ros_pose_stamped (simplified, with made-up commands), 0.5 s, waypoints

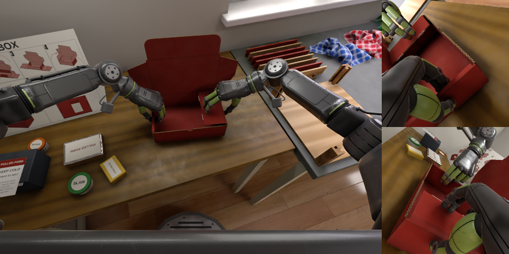R 499 -93 882, -4 36 -93, -9 93 36, 58, tips 15 10 125, 24 83 125, 6 82 125, -10 40 66, -21 39 60. L 482 131 854, 1 0 -100, 6 100 0, 5, tips 15 -34 124, 23 -56 124, 7 -52 125, -10 -43 56, -22 -42 51. Base. Head 0 57. Camera 93 1 1408, 54 0 -84, 0 -100 0
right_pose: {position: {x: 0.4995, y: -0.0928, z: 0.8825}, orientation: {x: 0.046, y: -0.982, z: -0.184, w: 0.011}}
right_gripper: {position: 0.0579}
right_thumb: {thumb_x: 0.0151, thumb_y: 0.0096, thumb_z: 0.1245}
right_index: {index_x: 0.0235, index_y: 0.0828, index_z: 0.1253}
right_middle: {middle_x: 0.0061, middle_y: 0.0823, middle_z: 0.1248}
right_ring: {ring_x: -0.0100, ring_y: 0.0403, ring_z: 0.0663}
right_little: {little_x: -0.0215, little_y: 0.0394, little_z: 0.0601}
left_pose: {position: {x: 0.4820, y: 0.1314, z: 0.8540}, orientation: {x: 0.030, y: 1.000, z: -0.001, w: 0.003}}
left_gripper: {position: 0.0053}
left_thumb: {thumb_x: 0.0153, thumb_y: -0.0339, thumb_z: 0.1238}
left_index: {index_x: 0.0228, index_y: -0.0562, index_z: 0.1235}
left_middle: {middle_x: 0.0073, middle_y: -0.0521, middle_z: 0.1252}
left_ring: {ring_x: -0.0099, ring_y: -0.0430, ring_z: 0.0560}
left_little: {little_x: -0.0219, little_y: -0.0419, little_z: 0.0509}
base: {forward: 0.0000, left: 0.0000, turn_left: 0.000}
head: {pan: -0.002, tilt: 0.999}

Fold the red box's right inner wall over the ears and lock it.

right_pose: {position: {x: 0.5053, y: -0.0929, z: 0.8778}, orientation: {x: 0.046, y: -0.989, z: -0.137, w: 0.009}}
right_gripper: {position: 0.0531}
right_thumb: {thumb_x: 0.0154, thumb_y: 0.0102, thumb_z: 0.1245}
right_index: {index_x: 0.0235, index_y: 0.0778, index_z: 0.1253}
right_middle: {middle_x: 0.0061, middle_y: 0.0790, middle_z: 0.1252}
right_ring: {ring_x: -0.0100, ring_y: 0.0403, ring_z: 0.0666}
right_little: {little_x: -0.0213, little_y: 0.0395, little_z: 0.0602}
left_pose: {position: {x: 0.4821, y: 0.1306, z: 0.8540}, orientation: {x: 0.030, y: 1.000, z: -0.001, w: 0.002}}
left_gripper: {position: 0.0000}
left_thumb: {thumb_x: 0.0138, thumb_y: -0.0483, thumb_z: 0.1188}
left_index: {index_x: 0.0225, index_y: -0.0539, index_z: 0.1224}
left_middle: {middle_x: 0.0056, middle_y: -0.0421, middle_z: 0.1200}
left_ring: {ring_x: -0.0100, ring_y: -0.0432, ring_z: 0.0559}
left_little: {little_x: -0.0215, little_y: -0.0419, little_z: 0.0507}
base: {forward: 0.0000, left: 0.0001, turn_left: 0.000}
